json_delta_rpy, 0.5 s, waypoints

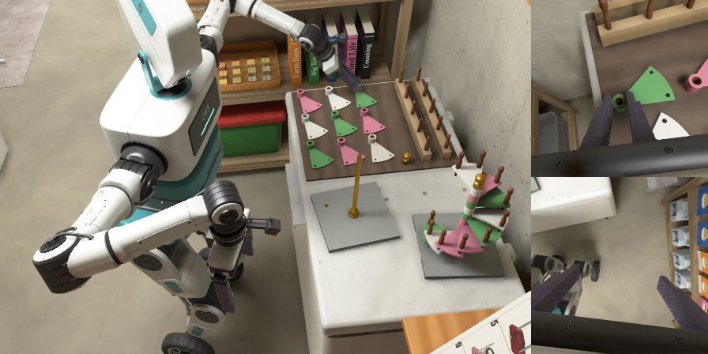R 338 -380 254, 0 0 -100, 0 -100 0, 128. L 460 551 33, 60 13 -79, 21 -98 0, 23. Base. Camera 603 -910 1248, -21 62 -76, 96 26 -6

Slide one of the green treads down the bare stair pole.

{"left": {"position": {"x": -0.2, "y": -1.9, "z": 18.3}, "grip": 0.11}}
